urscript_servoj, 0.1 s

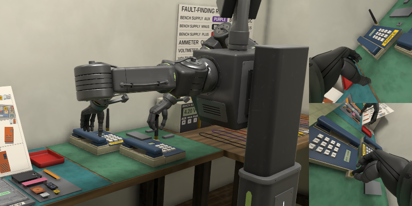R joints 115 26 -140 119 57 -12 46, 425 -24 80, 0 1 -100, 35 94 1, 17, tips 12 25 104, 20 54 105, 5 54 105, -8 34 54, -18 33 48. L joints 106 85 -120 134 52 -53 52, 425 289 117, 0 0 -100, -99 17 0, 60, tips 12 -3 105, 17 -75 105, 4 -76 106, -11 -76 102, -22 -76 91. Torso joints 697. Base. Camera -717 1120 526, 70 -68 -21, -69 -72 5
servoj([2.0123, 0.4452, -2.4476, 2.0732, 0.9959, -0.2059, 0.8084]) # right
rq_move(202) # right
set_thumb([0.012, 0.025, 0.104]) # right
set_index([0.020, 0.054, 0.105]) # right
set_middle([0.005, 0.054, 0.105]) # right
set_ring([-0.008, 0.034, 0.054]) # right
set_little([-0.018, 0.033, 0.048]) # right
servoj([1.8446, 1.4914, -2.0910, 2.3430, 0.9045, -0.9191, 0.9075]) # left
rq_move(64) # left
set_thumb([0.012, -0.003, 0.105]) # left
set_index([0.017, -0.075, 0.105]) # left
set_middle([0.004, -0.076, 0.106]) # left
set_ring([-0.011, -0.076, 0.102]) # left
set_little([-0.022, -0.076, 0.091]) # left
set_torso([0.697])
set_base([0.000, 0.000, 0.0000])

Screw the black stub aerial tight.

servoj([2.0087, 0.4411, -2.4478, 2.0112, 1.7059, -0.1458, -0.0178]) # right
rq_move(205) # right
set_little([-0.018, 0.033, 0.049]) # right
servoj([1.8471, 1.4895, -2.0890, 2.3444, 0.9075, -0.9232, 0.9081]) # left
set_thumb([0.013, -0.003, 0.105]) # left
set_little([-0.023, -0.077, 0.091]) # left
set_torso([0.696])
set_base([0.000, 0.000, -0.0001])
